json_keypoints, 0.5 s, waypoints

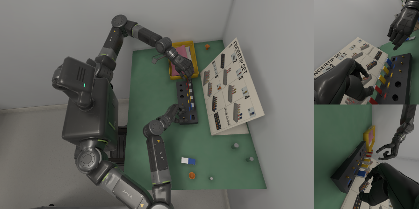R 457 -29 106, 78 -5 -62, 9 100 3, 19, tips 15 23 125, 15 71 126, 6 43 74, -10 40 66, -21 39 60. L 505 178 130, 28 -35 -90, -56 70 -44, 14, tips 15 -26 124, 15 -68 126, 6 -43 74, -10 -40 66, -21 -39 60. Base. Camera 394 -324 846, -9 46 -89, 99 -9 -14
{"right": {"points": [363.4, -23.5, 181.0, 455.2, -49.0, 105.4, 458.6, -9.8, 106.6], "thumb": [15.0, 22.8, 124.8], "index": [15.3, 71.2, 125.6], "middle": [6.5, 43.2, 73.8], "ring": [-9.9, 40.4, 65.9], "little": [-21.0, 38.8, 59.8]}, "left": {"points": [471.7, 219.3, 237.2, 495.1, 189.9, 121.9, 514.4, 165.7, 137.2], "thumb": [15.1, -26.1, 124.3], "index": [15.4, -67.9, 126.0], "middle": [6.4, -43.2, 74.2], "ring": [-10.3, -40.4, 65.6], "little": [-21.5, -38.9, 59.6]}, "base": [0.0, 0.0, 0.000]}

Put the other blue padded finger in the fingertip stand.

{"right": {"points": [420.0, -136.4, 217.1, 449.9, -156.9, 101.1, 456.6, -117.9, 102.6], "thumb": [15.1, 22.8, 124.8], "index": [15.2, 71.3, 125.5], "middle": [5.7, 44.0, 73.2], "ring": [-9.9, 40.5, 65.9], "little": [-20.7, 38.7, 59.9]}, "left": {"points": [471.6, 218.9, 237.2, 494.9, 189.6, 121.9, 514.3, 165.3, 137.2], "thumb": [15.0, -25.9, 124.3], "index": [14.9, -67.0, 125.9], "middle": [6.3, -43.3, 73.9], "ring": [-10.4, -40.3, 65.1], "little": [-21.2, -39.0, 59.7]}}
